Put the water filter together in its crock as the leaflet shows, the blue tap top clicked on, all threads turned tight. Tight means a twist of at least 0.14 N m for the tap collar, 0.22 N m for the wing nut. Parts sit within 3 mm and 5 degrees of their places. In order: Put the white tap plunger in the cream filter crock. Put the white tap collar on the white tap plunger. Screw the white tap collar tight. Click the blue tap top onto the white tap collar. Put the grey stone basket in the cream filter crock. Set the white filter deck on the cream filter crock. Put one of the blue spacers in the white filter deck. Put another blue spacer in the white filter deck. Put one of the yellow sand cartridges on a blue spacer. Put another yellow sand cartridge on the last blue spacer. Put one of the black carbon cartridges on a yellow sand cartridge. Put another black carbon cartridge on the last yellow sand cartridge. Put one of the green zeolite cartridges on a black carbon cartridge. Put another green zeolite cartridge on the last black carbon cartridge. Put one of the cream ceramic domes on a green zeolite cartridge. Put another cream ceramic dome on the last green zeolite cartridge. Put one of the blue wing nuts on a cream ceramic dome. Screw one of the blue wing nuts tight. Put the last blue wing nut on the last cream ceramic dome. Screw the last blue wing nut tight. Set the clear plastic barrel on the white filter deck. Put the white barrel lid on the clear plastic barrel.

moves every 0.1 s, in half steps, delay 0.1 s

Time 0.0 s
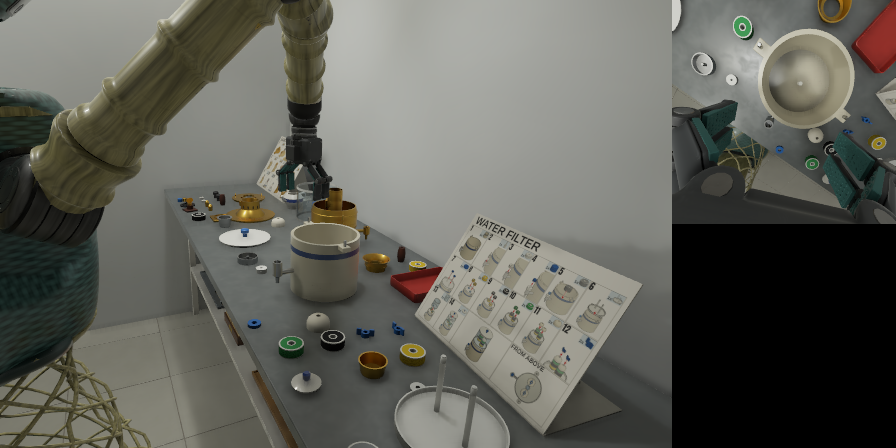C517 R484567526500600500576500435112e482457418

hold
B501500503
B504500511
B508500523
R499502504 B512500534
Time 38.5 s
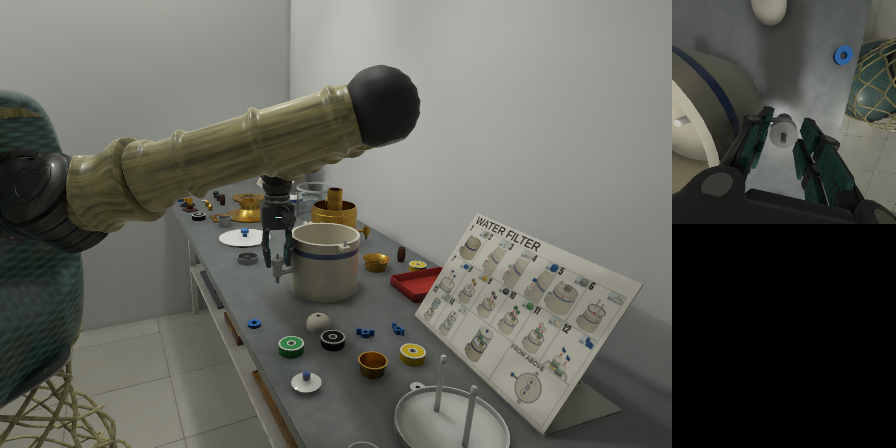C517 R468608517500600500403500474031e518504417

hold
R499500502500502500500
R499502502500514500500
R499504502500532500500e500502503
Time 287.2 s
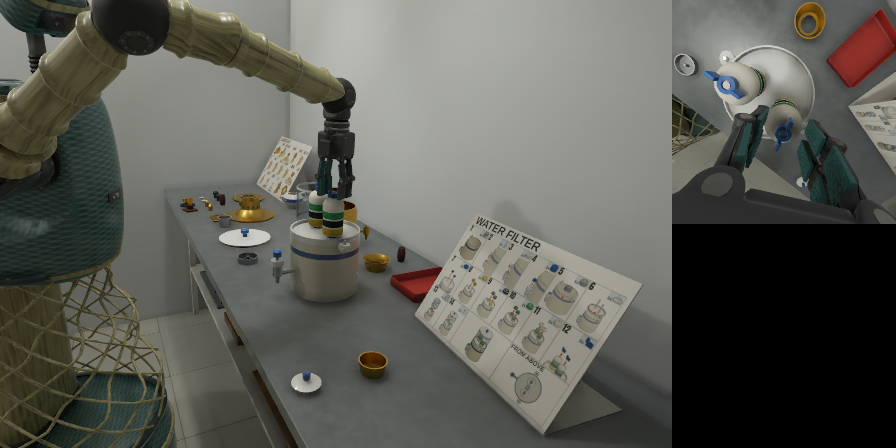C517 R504563524500600500591500459050e420477442

R500500500500390500500e515542473
R499500502500390500500
R500500500500392500500e512538479
R500500500500392500500
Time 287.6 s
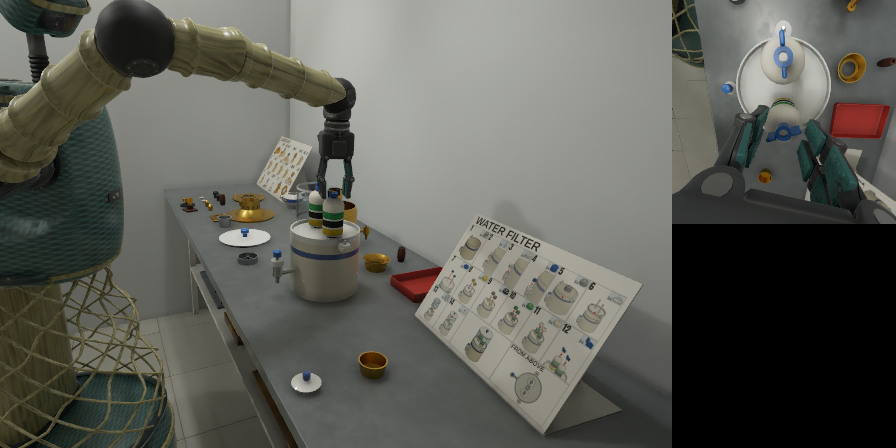C517 R504563524500600500592500539050e423485437

R500500500500394500500e513536482
R500498500500396500500
R500500500500396500500e510534485
R499500502500404500500
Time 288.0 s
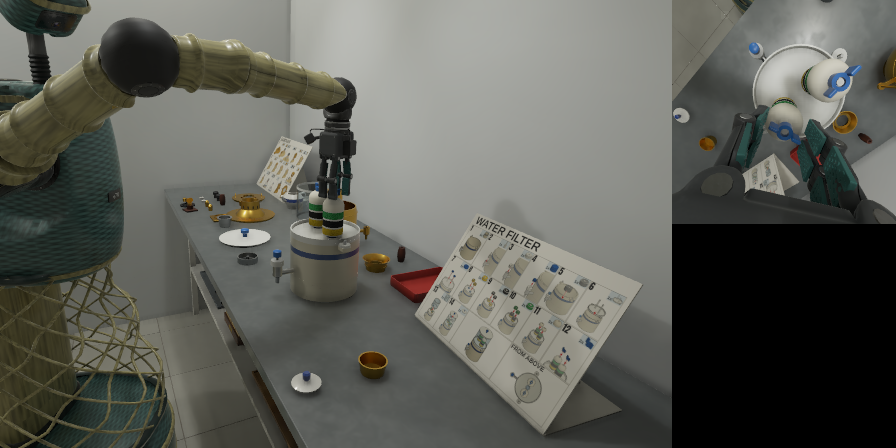C517 R504562523500600500537500593050e426492434

R500502500500416500500e508526491
R500500500500444500500
R500500500500476500500
hold
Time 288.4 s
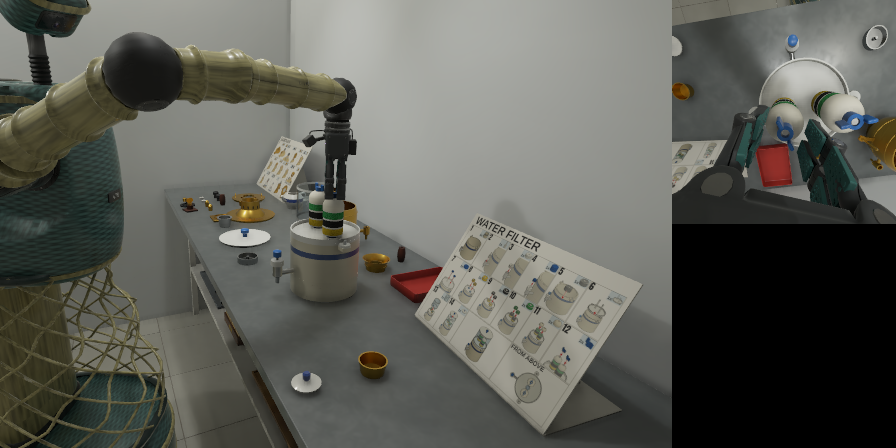C517 R504563523500600500495500600050e427496432

R499498502500500500460
R499500502500500500460
R499500502500500500460
R500500500500500500464
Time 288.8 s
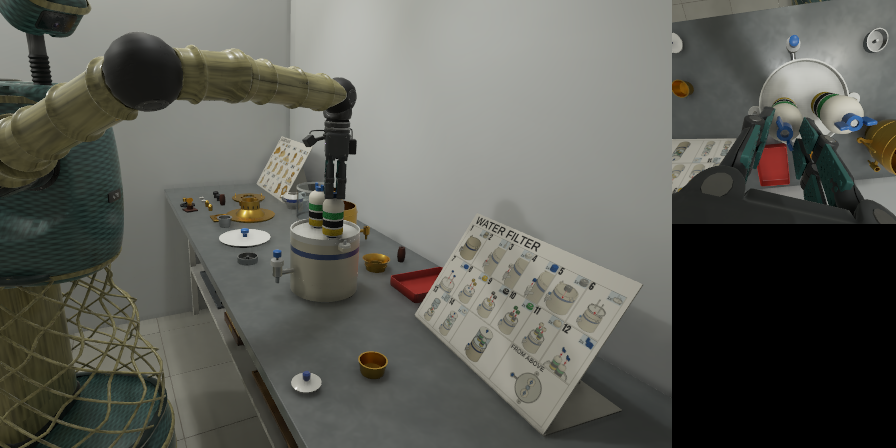C517 R504563524500600500494500600016e427496432

hold
hold
R500500500500502500500
R500502500500512500500
R500504500500528500500
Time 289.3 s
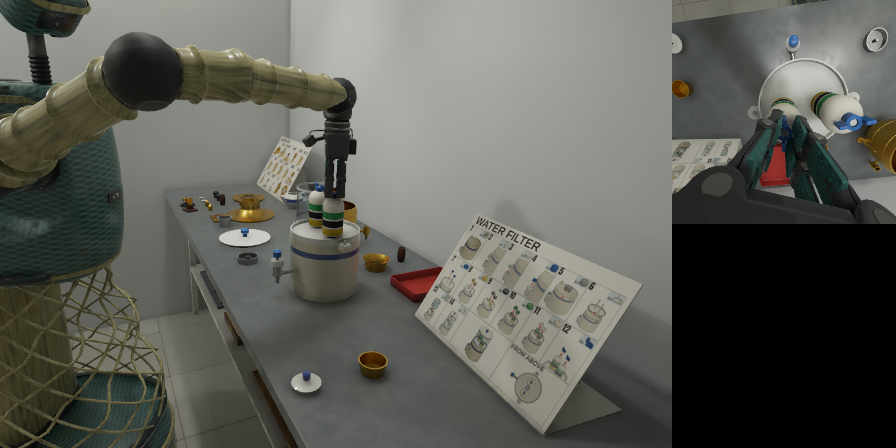C517 R504563524500600500498500600016e427495433

R500504500500556500500e497490503
R500504500500584500500
R500504500500600500500e491472511
R499504502498604499500e491472514
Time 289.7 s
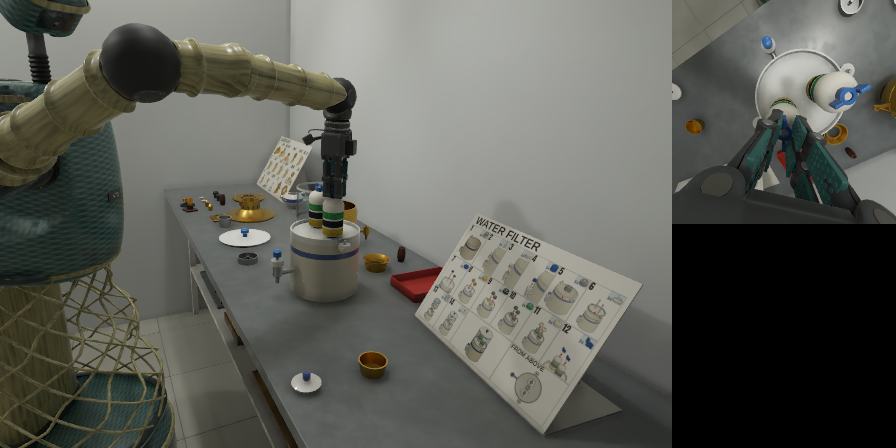C517 R504563523500600500551500586016e425491434

R499504502500606500500
R499504502500604500500e490468518
R499504502499606502500
R500504503499608502500e489466522
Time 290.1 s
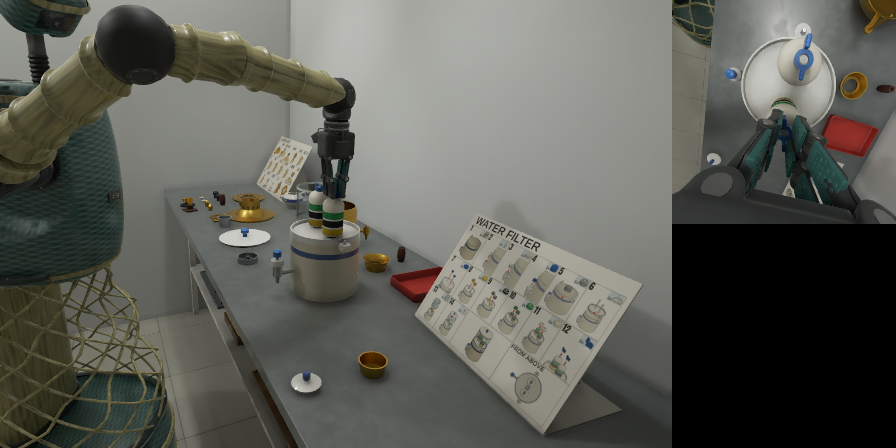C517 R504563523500600500597500524016e423484437

R500504503499610502500
R500504503499610502500e488462527
R500504503499610502500
R500504503499608502500e486462533
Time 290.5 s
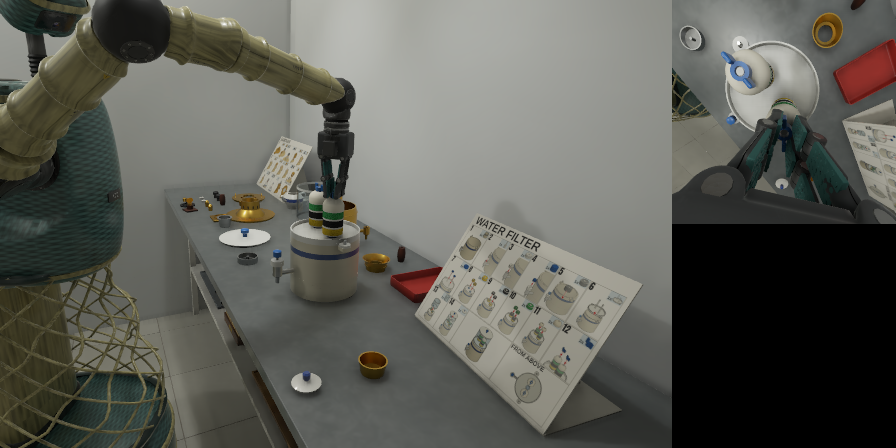C517 R504563523500600500583500445016e420475443

R500504503499610502500
R500504503500612500500e485460540
R500504503499610502500
R500506503499608502500e486462545
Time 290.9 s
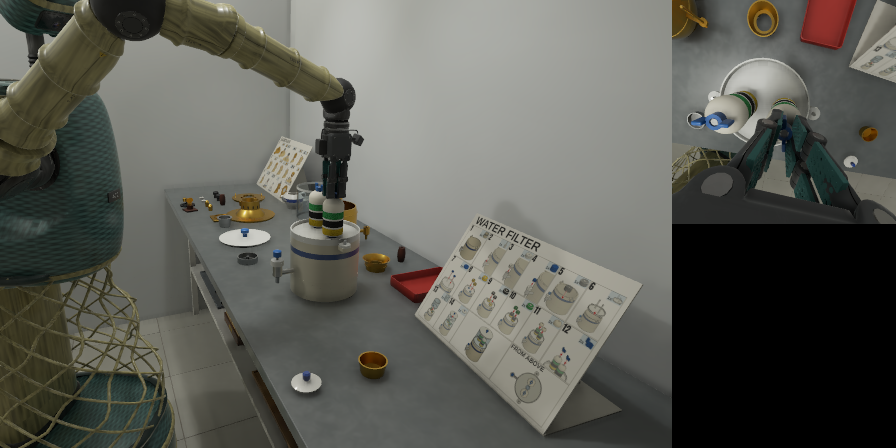C517 R504563523500600500516500401016e416467451

R500506503499610502500
R500506503499610502500e484462554
R500506503499610502500
R500506503499610502500e482464563
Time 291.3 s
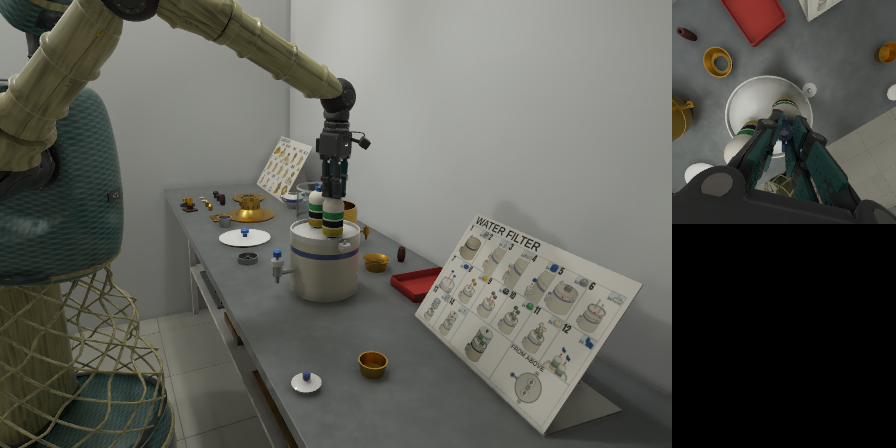C517 R504563523500600501431500428016e412458462

R500506503497610500500
R500506503497610500500e481468570
R500506503499610502500
R500508503499610502500
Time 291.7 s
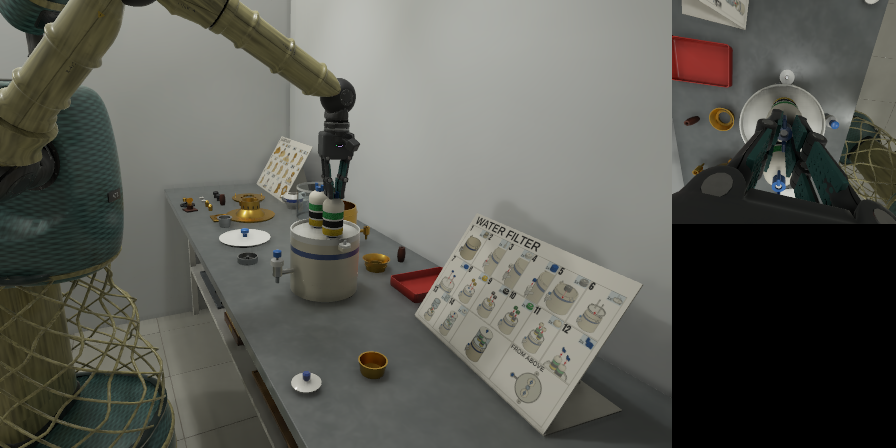C517 R504562523500600500400500492016e408451476

R500508503499610502500e481478583
R499508504497610500500e482484581
R500508503497604500500
R499508502499592502500
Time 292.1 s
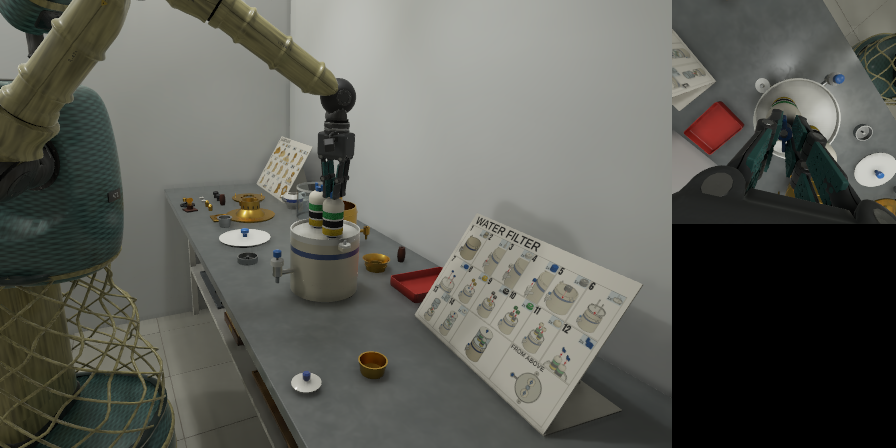C517 R504562523500600501426500567016e403447492

R499508504499566502500
R497508503499534502500
hold
hold
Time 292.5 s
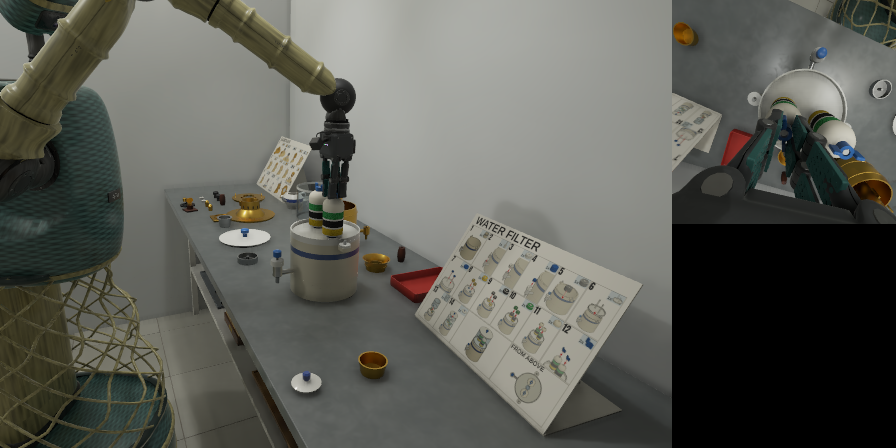C517 R504562523501600500450500587016e401446500

R497508503499498502534
hold
R500506503
hold
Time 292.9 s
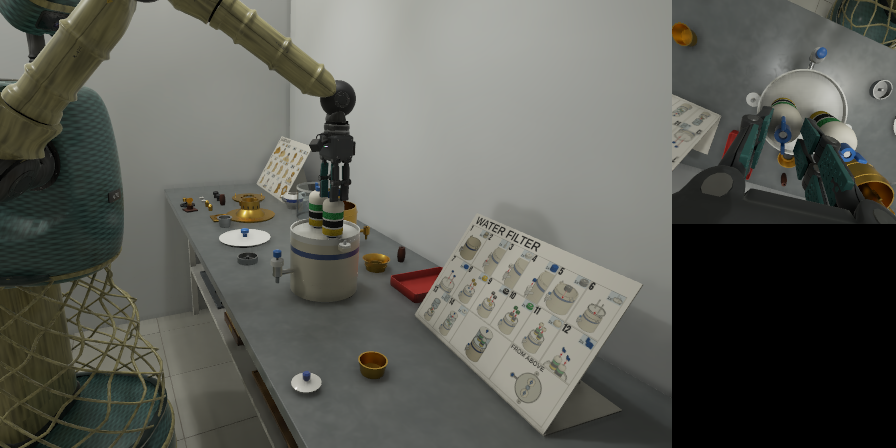C517 R504563524500600500449500586050e402447501

R499498502500498500500
R499498502500486500500e498498506
R500498500500466500500e499498502
R500498500500436500500
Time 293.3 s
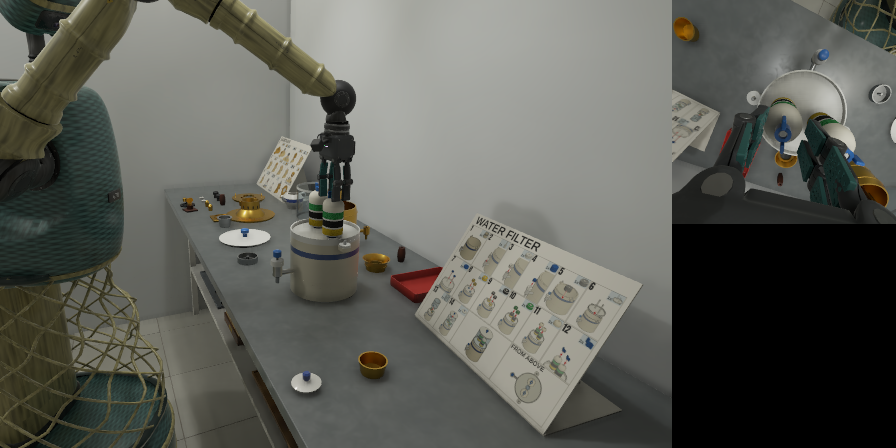C517 R504563524500600500439500580050e402446501

R500500500500408500500
R500500497500394500500e519510417
R500500500500390500500
R500498500502390501500
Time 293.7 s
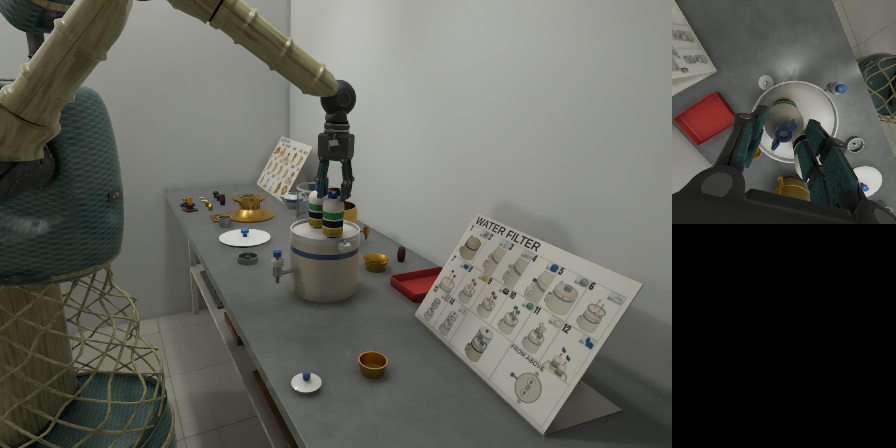C517 R504563523500600499401500517050e405448486

R499498502502390501500e521526419
R500500500501390498500
R501500498501390498500e520532426
R499498502500390500500
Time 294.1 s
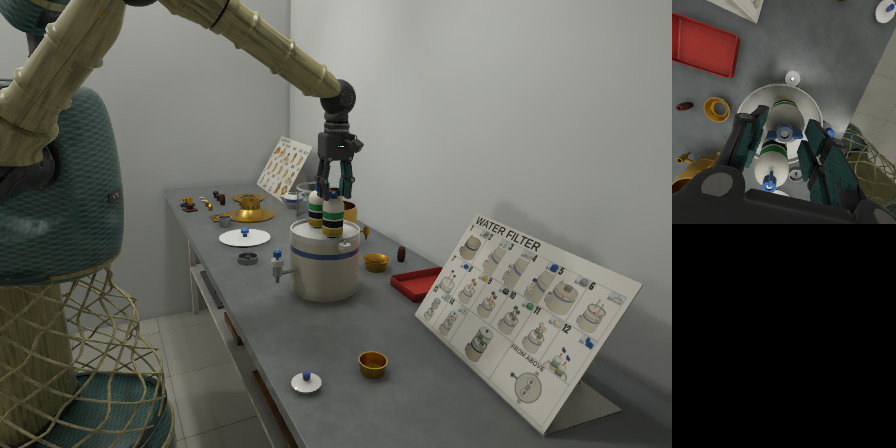C517 R504563523501600500421500438050e410454470

R499498502500392500500e523538435
R500500500500390500500
R501500498500390500500e523542441
R500500500500392500500
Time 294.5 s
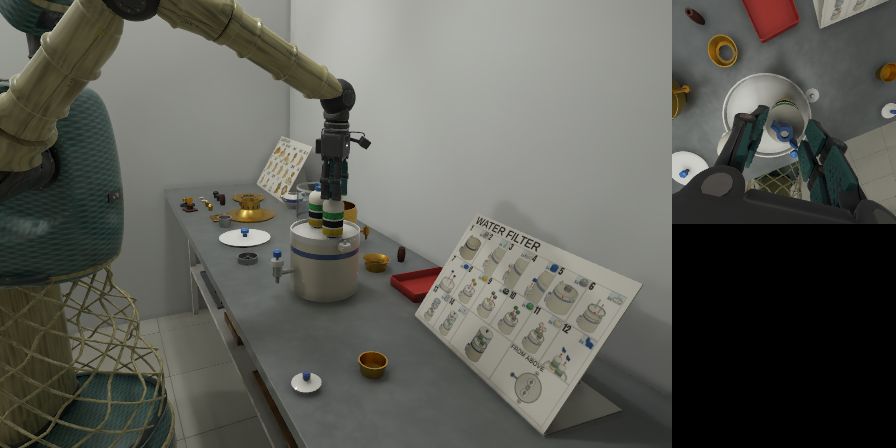C517 R504563523500600500492500400050e414462456

R499500502500392500500e521542453
R499500502500390500500
R500500500500390500500e518544460
R500500500500390500500
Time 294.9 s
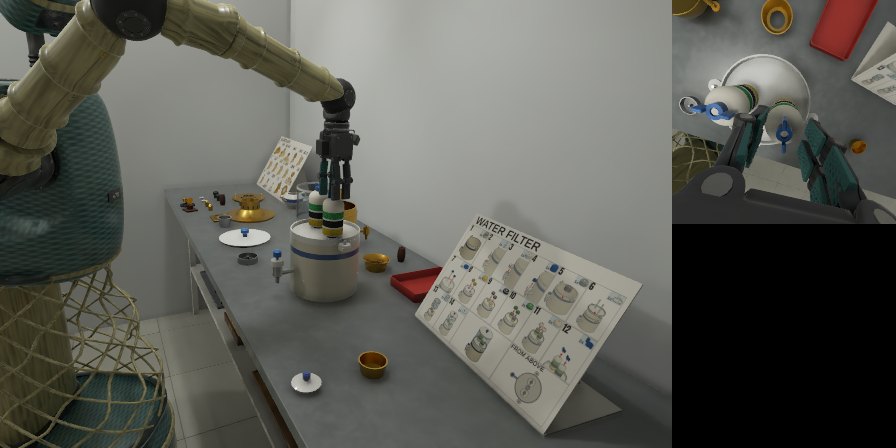C517 R504563524500600500568500427050e418471447

R500500500500392500500e518544466
R500500500500390500500
R500502500500392500500e516542472
R499500502500390500500
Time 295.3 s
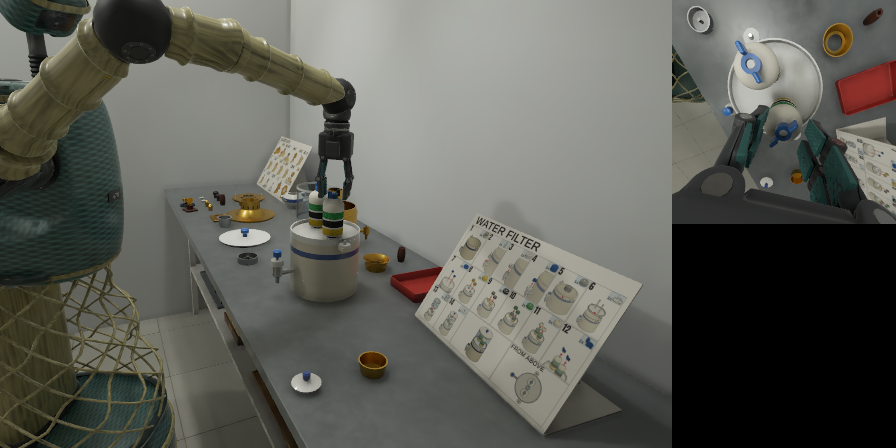C517 R504563523500600500600500500050e422480440

R500500500500390500500e514538477
R500498500500392500500
R500500500500394500500e513536482
R499500502500396500500
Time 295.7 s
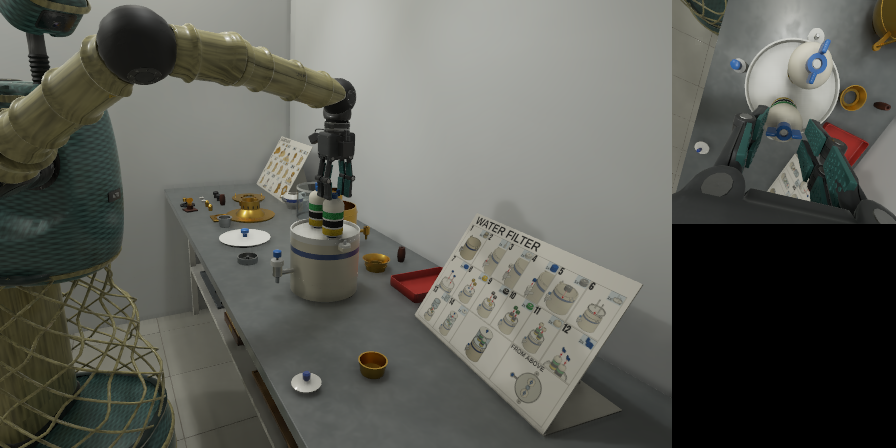C517 R504563523500600500569500572050e424488435

R500500500500394500500e510536485
R500500500500402500500
R499500502500416500500e509528489
R500498500500444500500
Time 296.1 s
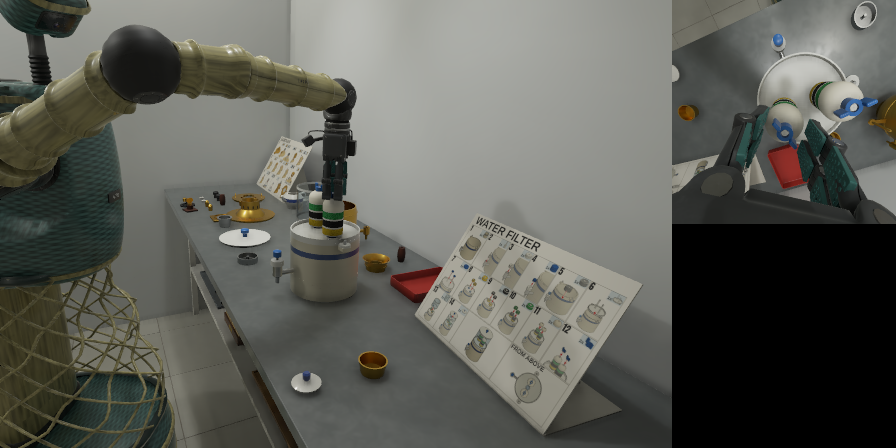C517 R504563524500600500504500600050e426494433

R500500500500476500500
hold
R499500502500500500460
R499500502500502500460
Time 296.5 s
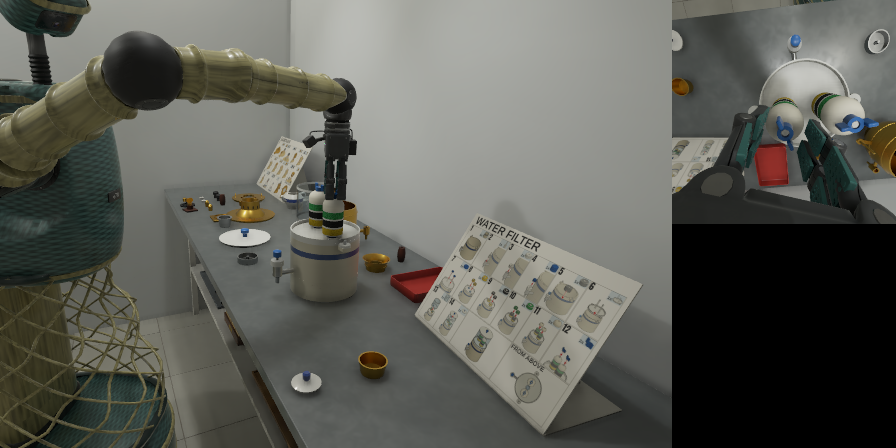C517 R504563524500600500493500600050e427495432

R500500500500502500460
R500500500500500500462
hold
hold
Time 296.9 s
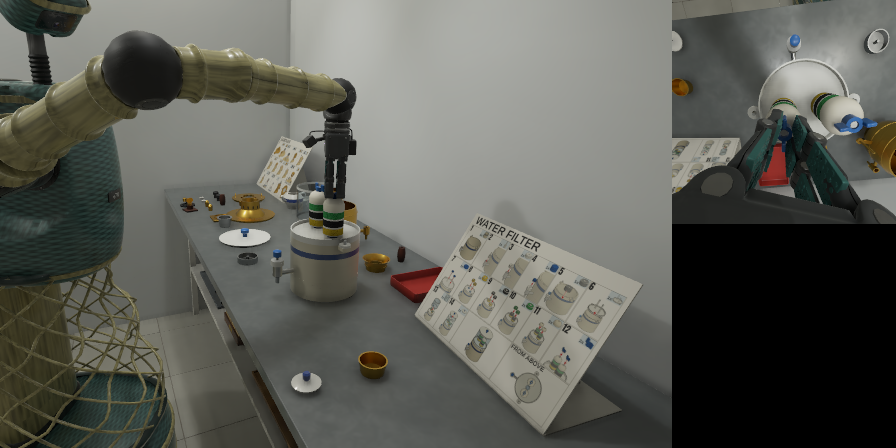C517 R504563524500600500493500600016e427495432

hold
R500502500500510500500
R500504500500526500500
R500504500500554500500
R500504500500582500500e494480508
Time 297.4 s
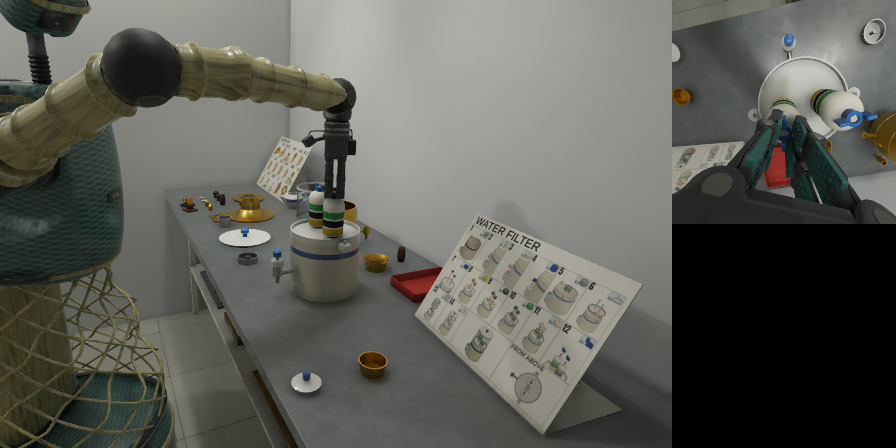C517 R504563524500600500514500599015e426493433

R500504500500598500500
R500504500500602500500e491472514
R499504502500604500500
R499504502499602502500e492470516
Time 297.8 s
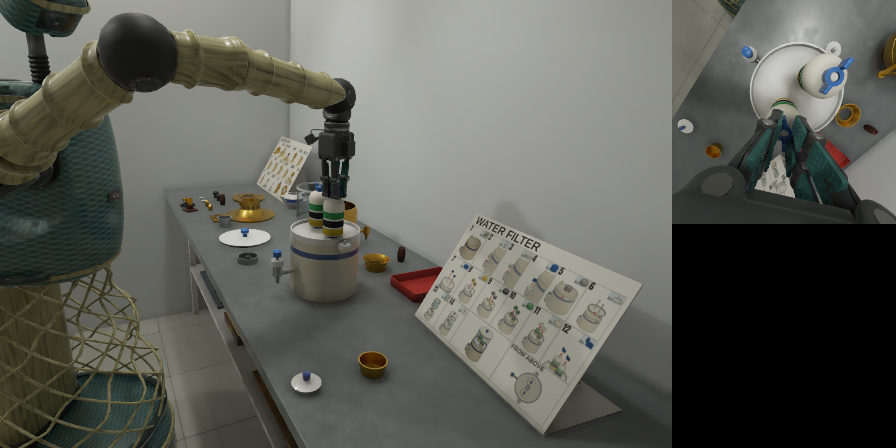C517 R504563523500600500583500556015e424487436

R499504502499602502500
R499504502499602502500e491468521
R499504502499602502500
R499504502500602500500e488466527
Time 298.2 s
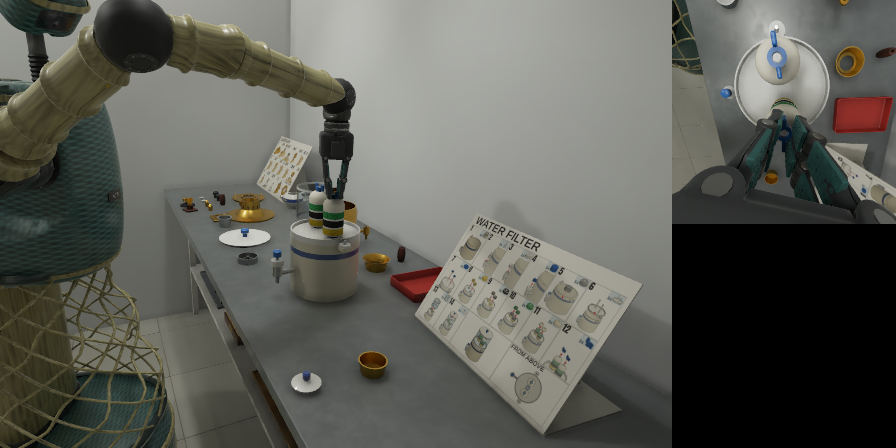C517 R504563523500600500600500493015e421479440

R499504502500602500500
R500504503499602502500e488466529
R500504503499602502500
R500504503500602500500
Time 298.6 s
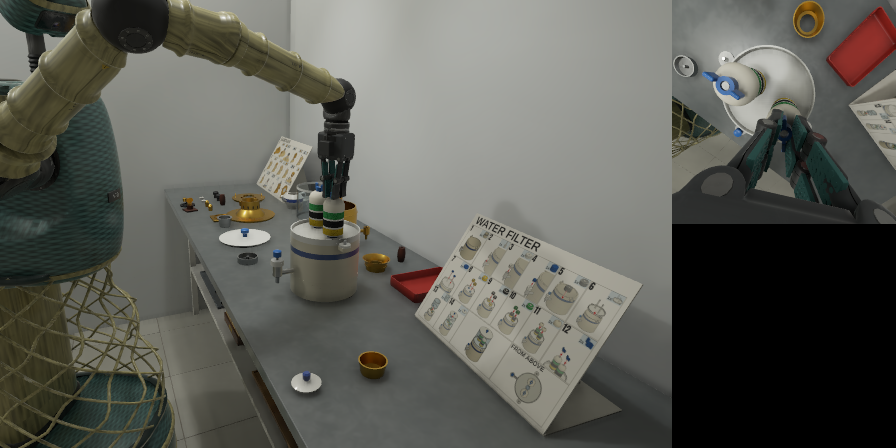C517 R504563523500600500567500426015e418472446

R500504503500602500500e485464537
R500504503499600502500
R500504503499602502500
R500506503500602500500e484464547
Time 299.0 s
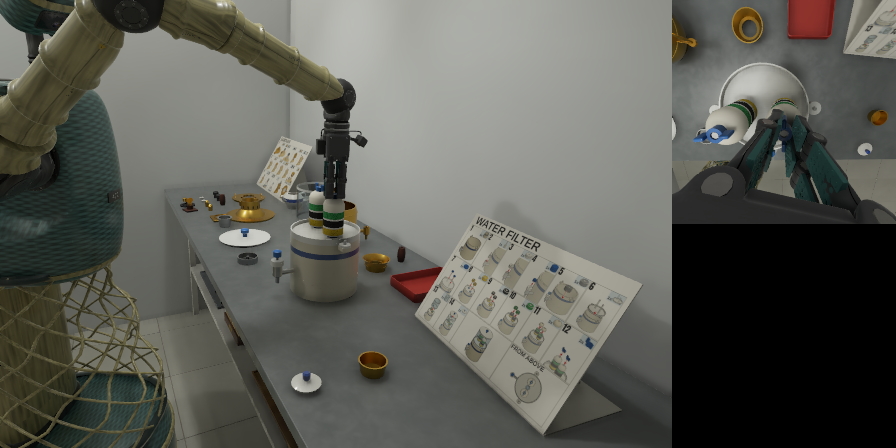C517 R504563523500600500497500400015e415463455

R500506503500602500500
R500506503499602502500e484466554
R500506503499594502500
R500506503500582500500
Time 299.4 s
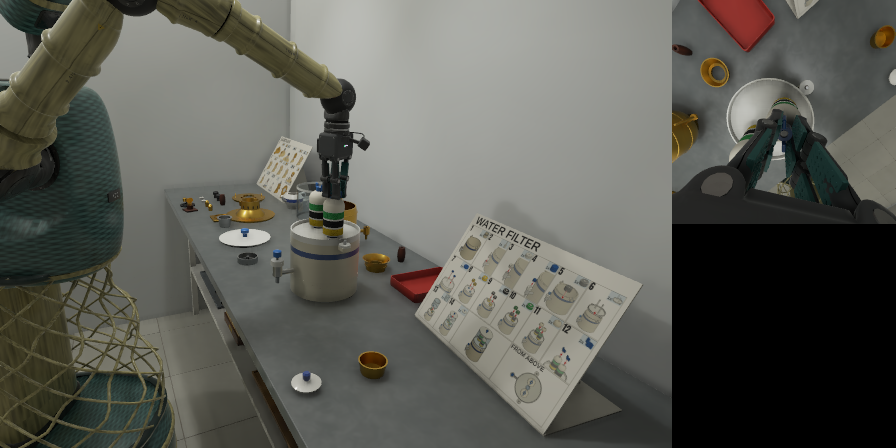C517 R504563523500600500431500427016e411456466

R500506503500556500500
hold
hold
R500506503500506500514
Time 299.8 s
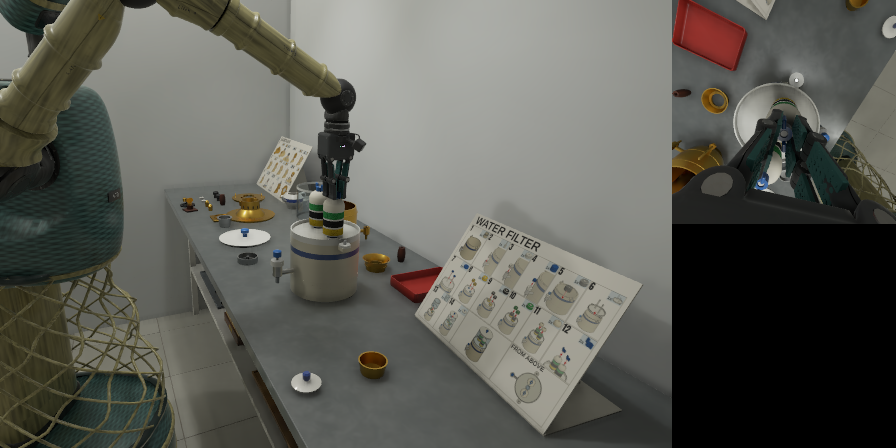C517 R504563523500600500417500445016e409454470

hold
hold
hold
hold
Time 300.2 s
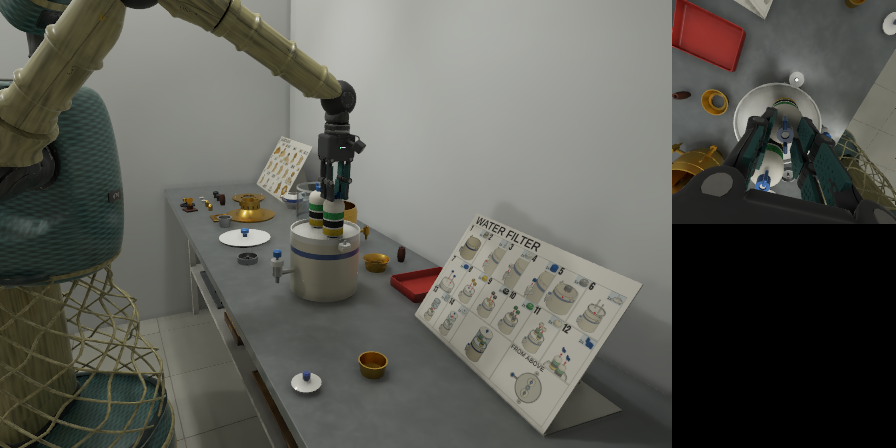C517 R504564524500600500415500447030e410454471

R499490502e498500493
R499476502
R498460499
R500448500
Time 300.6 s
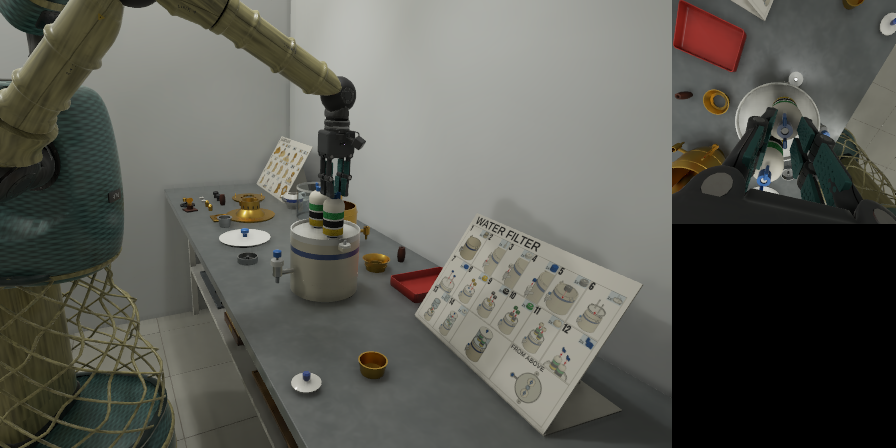C517 R504559523500600500415500447030e408452470

R500452500
R499466502
R499482502
hold
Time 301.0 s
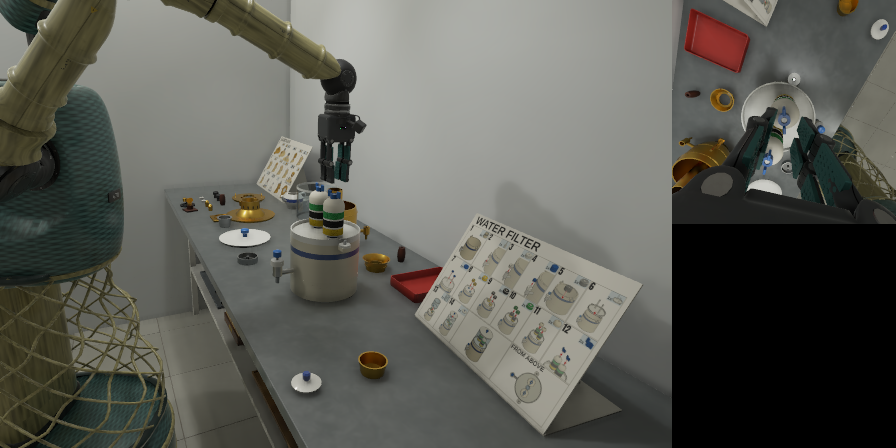C517 R504551523500600500415500447030e405450470

R502498501
hold
hold
B500500505
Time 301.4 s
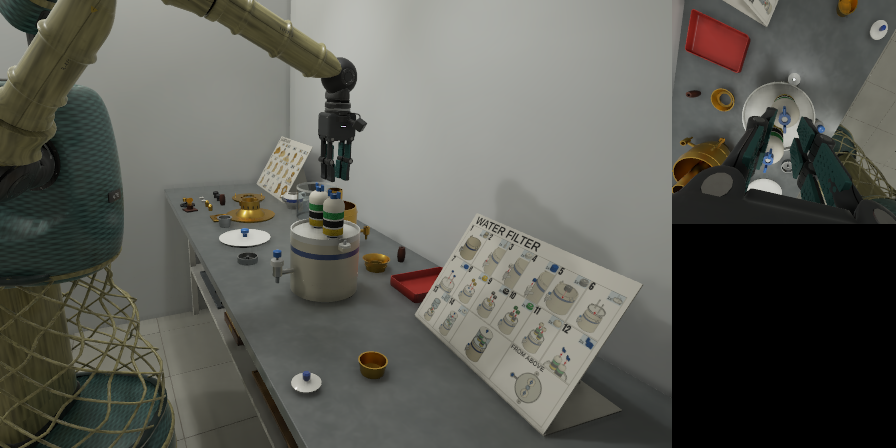C517 R504551524500600500415500447030e405450470

B500500515
B500500529
R501500506 B501500542
B501500554
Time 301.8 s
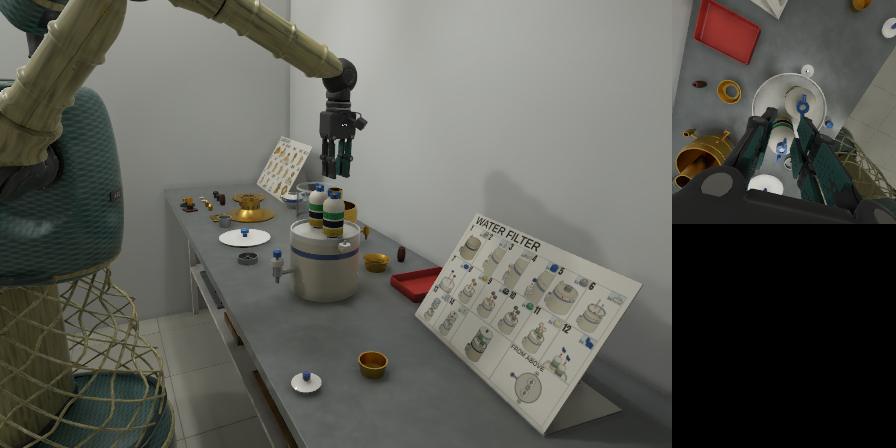C517 R505551540500600500420500440030e411450478

R499500504 B501500563
R497500503 B501500570
R499500504498498499500 B501500573
B501500574
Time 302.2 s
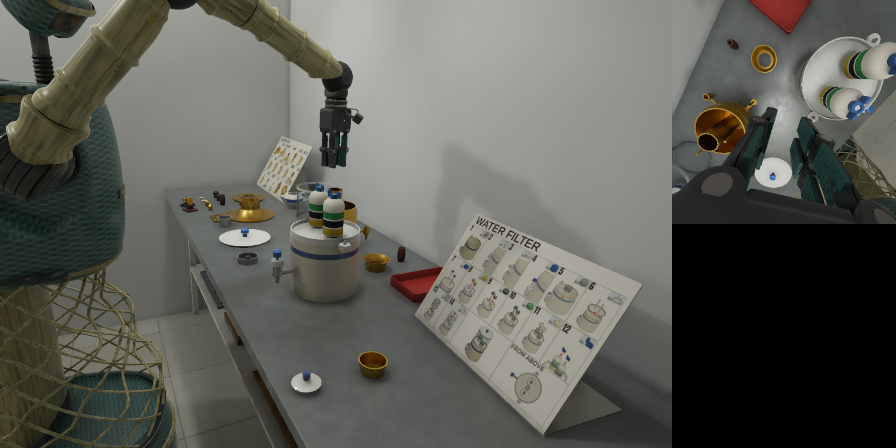C517 R502551581500600500434500425030e422450502

R499498502500500500500 B501500573
B501500567
B501500560
R500500497e506504492 B501500551
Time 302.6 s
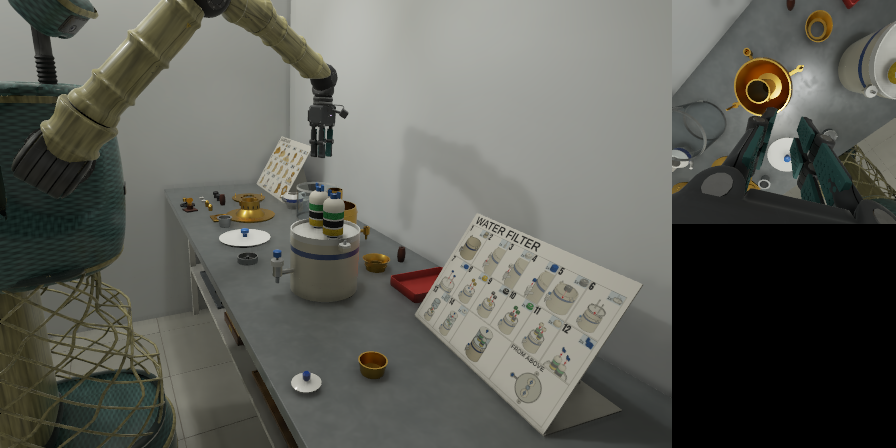C517 R490551620500600500450500413030e428450527

B501500539
R501500496 B500500525
B500500512
R502498494
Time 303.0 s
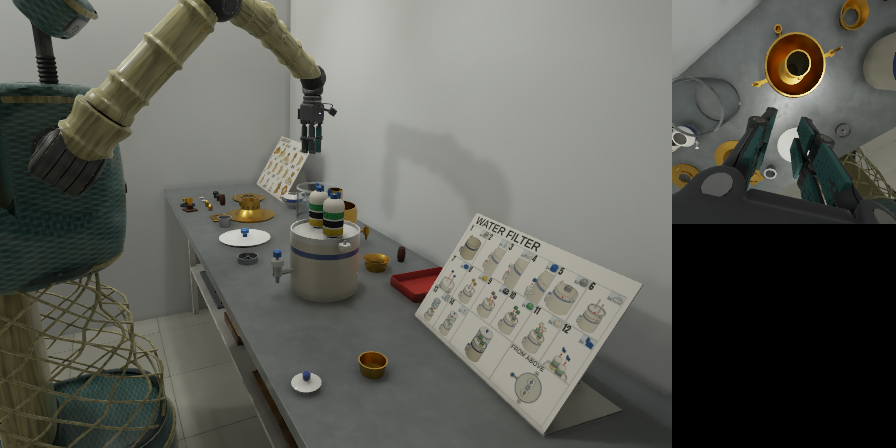C517 R483551635500600500458500409030e430450536

R503500497
hold
hold
hold
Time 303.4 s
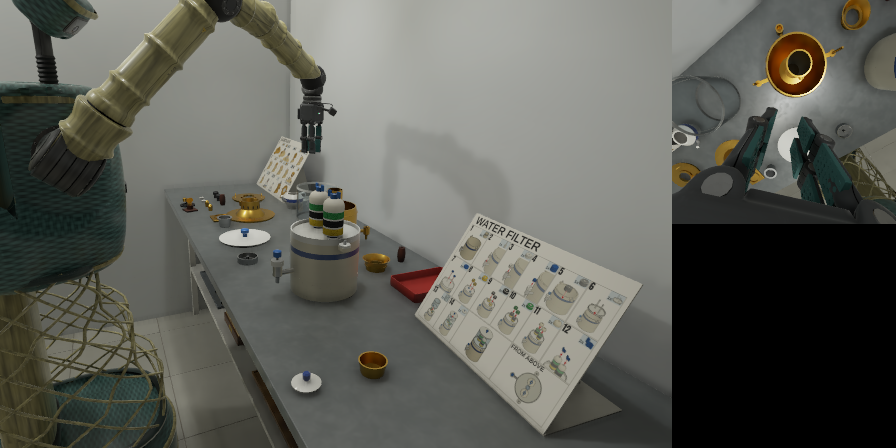C517 R484551635500600500458500409030e430450536

R497510519
R495524540
R493538565
R492548579
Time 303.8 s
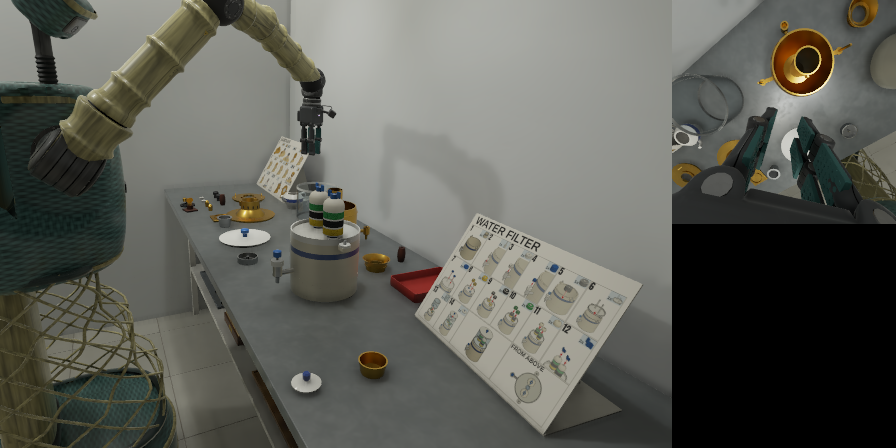C517 R483556642500600500458500409030e431454544

R491554583e513548576
R491558583
R492560582
R489562585
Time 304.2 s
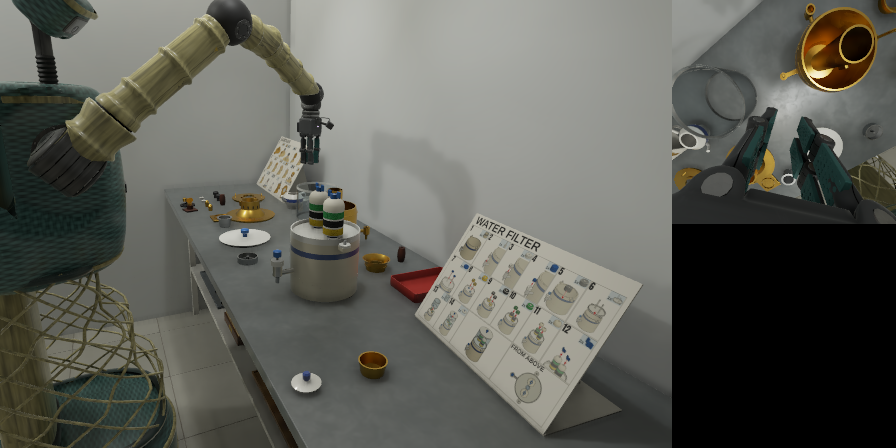C517 R481568660500600499458499409030e433465560

R490566580
R491572573e506566568
R493576565e508568559
R495578553e508564553
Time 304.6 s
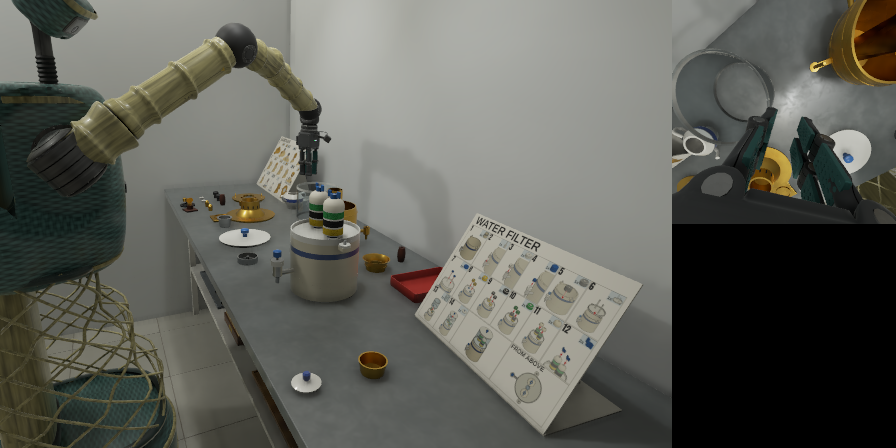C517 R480583676500600499458499409030e433479576

R495566535
R497546516
R499522504
R500506500
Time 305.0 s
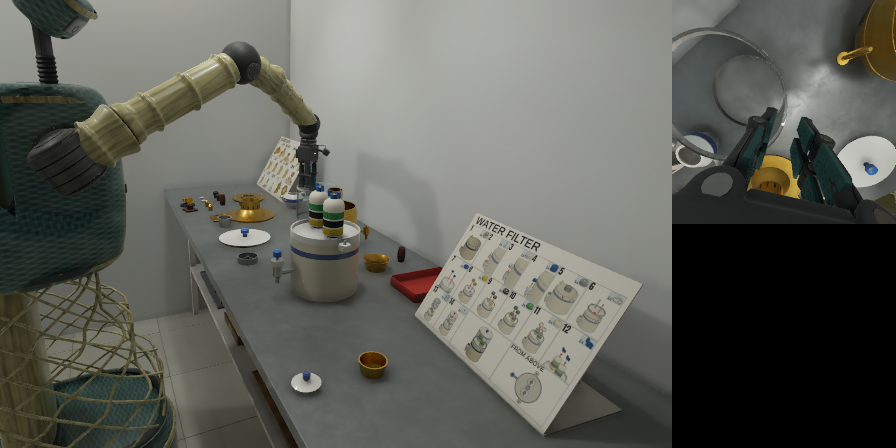C517 R479594681500600500458500409030e434486582

hold
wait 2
R501500498
R501498498
R501498498
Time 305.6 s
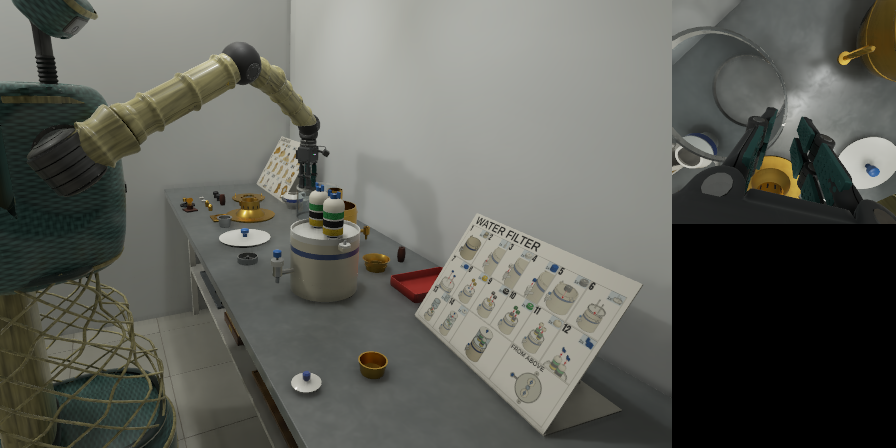C517 R479594681501600500458500409030e434486581

hold
hold
hold
R503516505
R508534509
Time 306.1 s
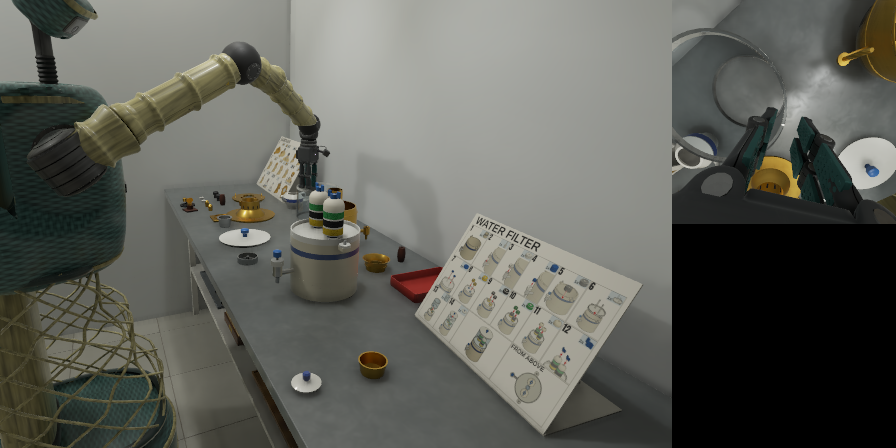C517 R480594681501600500458500409030e434487582

R506552508
R503556503
R500548500
R497540500
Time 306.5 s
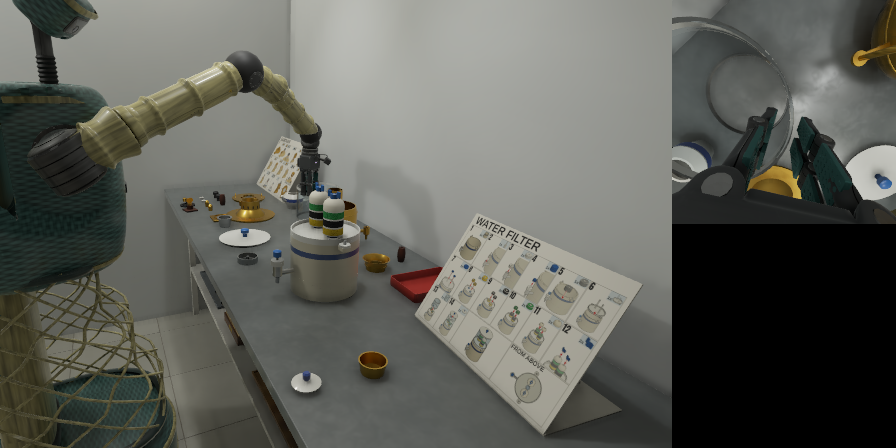C517 R481604682500600500458500409030e436494585

R499524502e509516502
hold
hold
R498498499500500500470
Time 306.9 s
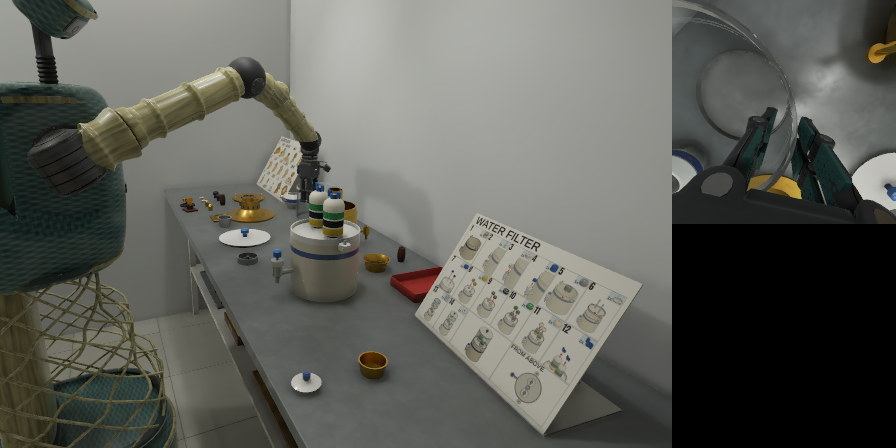C517 R481609682500600500458500409030e437496585

hold
hold
hold
hold
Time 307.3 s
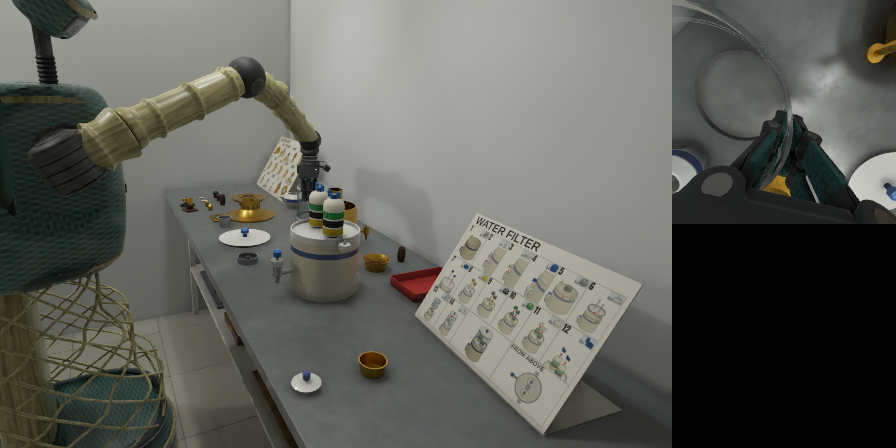C517 R480609682501600500458500409006e437495585

hold
R500474500
R501446498
R502416491502498501500
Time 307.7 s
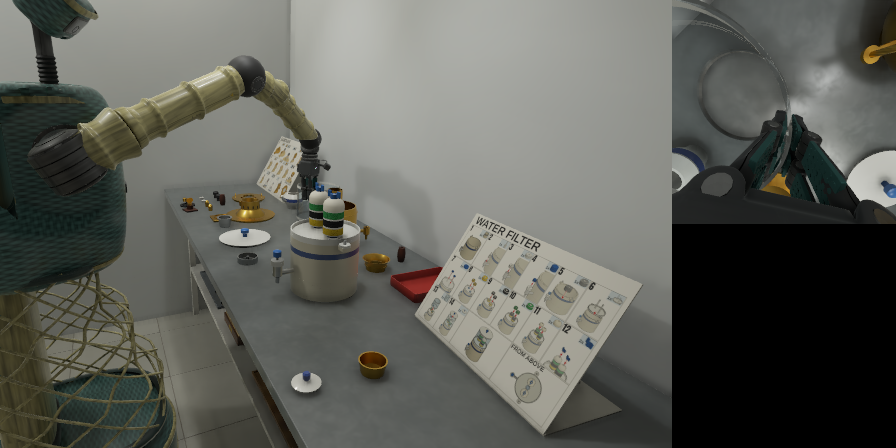C517 R481604682500600499458499409006e436493584

R503398481503494500500
R511396465501482498500e501436446
R515404450501472498500e513442435
R515422445502466501500
